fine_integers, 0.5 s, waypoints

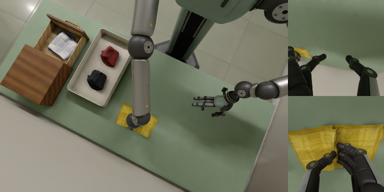R 654 -42 798, 1 0 -100, -7 100 -1, 0, tips 0 -7 143, 23 10 146, 0 10 146, -23 6 146. L 426 298 890, 49 -14 -86, 4 99 -13, 52, tips 0 36 145, 23 -102 129, 0 -34 147, -23 -103 129. Base. Camera 622 -5 1783, -12 -6 -99, -46 89 0
65372,-4224,79774,-1114,31325,-80,0,0,-719,14312,2303,1046,14587,0,1040,14567,-2303,599,14595,42588,29800,89041,27,26208,-1908,5164,0,3559,14497,2303,-10234,12925,0,-3376,14653,-2303,-10268,12901,0,0,0

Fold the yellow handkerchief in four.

65152,-4268,81520,-1124,31322,-116,0,0,325,13795,2303,1168,14680,0,-282,13986,-2303,616,14612,42627,29798,89017,26,26211,-1909,5267,0,3579,14498,2303,-10237,12924,0,-3396,14649,-2303,-10260,12909,-18,0,0
